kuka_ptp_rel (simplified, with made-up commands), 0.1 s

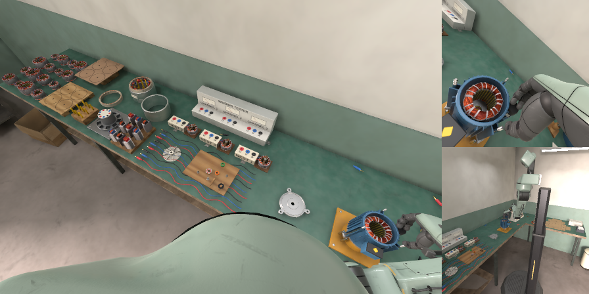R joints 65 36 67 33 -85 -63, 458 -543 177, 1 -3 -100, 100 0 1, 40, tips 19 27 148, 31 86 150, 8 86 150, -13 49 79. Torso joints 753. Base. Head 19 54. Camera 98 24 923, 55 19 -81, 33 -94 0

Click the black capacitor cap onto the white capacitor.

GRIP(39.4)
